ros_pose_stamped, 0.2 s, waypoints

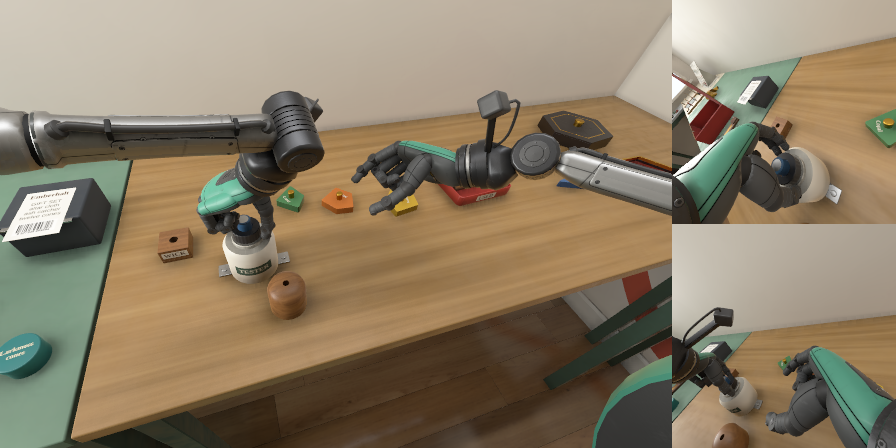R 476 -192 971, -2 82 -57, 100 2 -1, 39, tips 15 9 125, 15 84 126, 6 44 74, -10 40 66, -22 39 59. L 498 0 916, 0 -3 -100, -55 -83 2, 53, tips 15 -13 124, 24 -80 125, 6 -80 125, -10 -40 66, -22 -39 60. Base. Head -17 39. Camera 141 -26 1283, 65 -23 -73, -29 -96 4
right_pose: {position: {x: 0.4755, y: -0.1920, z: 0.9709}, orientation: {x: -0.624, y: -0.631, z: -0.321, w: 0.331}}
right_gripper: {position: 0.0393}
right_thumb: {thumb_x: 0.0147, thumb_y: 0.0094, thumb_z: 0.1245}
right_index: {index_x: 0.0147, index_y: 0.0839, index_z: 0.1256}
right_middle: {middle_x: 0.0063, middle_y: 0.0436, middle_z: 0.0740}
right_ring: {ring_x: -0.0099, ring_y: 0.0399, ring_z: 0.0656}
right_little: {little_x: -0.0216, little_y: 0.0391, little_z: 0.0594}
left_pose: {position: {x: 0.4981, y: 0.0004, z: 0.9162}, orientation: {x: 0.957, y: -0.288, z: 0.003, w: 0.013}}
left_gripper: {position: 0.0526}
left_thumb: {thumb_x: 0.0151, thumb_y: -0.0127, thumb_z: 0.1243}
left_index: {index_x: 0.0237, index_y: -0.0803, index_z: 0.1252}
left_middle: {middle_x: 0.0060, middle_y: -0.0804, middle_z: 0.1250}
left_ring: {ring_x: -0.0098, ring_y: -0.0404, ring_z: 0.0662}
left_little: {little_x: -0.0215, little_y: -0.0391, little_z: 0.0597}
base: {forward: 0.0000, left: 0.0000, turn_left: 0.000}
head: {pan: -0.298, tilt: 0.681}

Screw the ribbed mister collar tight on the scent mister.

right_pose: {position: {x: 0.4755, y: -0.1919, z: 0.9711}, orientation: {x: -0.624, y: -0.631, z: -0.321, w: 0.331}}
right_gripper: {position: 0.0394}
right_thumb: {thumb_x: 0.0149, thumb_y: 0.0089, thumb_z: 0.1245}
right_index: {index_x: 0.0148, index_y: 0.0841, index_z: 0.1256}
right_middle: {middle_x: 0.0062, middle_y: 0.0435, middle_z: 0.0737}
right_ring: {ring_x: -0.0100, ring_y: 0.0400, ring_z: 0.0654}
right_little: {little_x: -0.0214, little_y: 0.0391, little_z: 0.0594}
left_pose: {position: {x: 0.4963, y: 0.0009, z: 0.9159}, orientation: {x: 0.998, y: -0.057, z: -0.003, w: 0.012}}
left_gripper: {position: 0.0472}
left_thumb: {thumb_x: 0.0151, thumb_y: -0.0167, thumb_z: 0.1243}
left_index: {index_x: 0.0237, index_y: -0.0763, index_z: 0.1252}
left_middle: {middle_x: 0.0060, middle_y: -0.0764, middle_z: 0.1250}
left_ring: {ring_x: -0.0099, ring_y: -0.0407, ring_z: 0.0661}
left_little: {little_x: -0.0213, little_y: -0.0391, little_z: 0.0598}
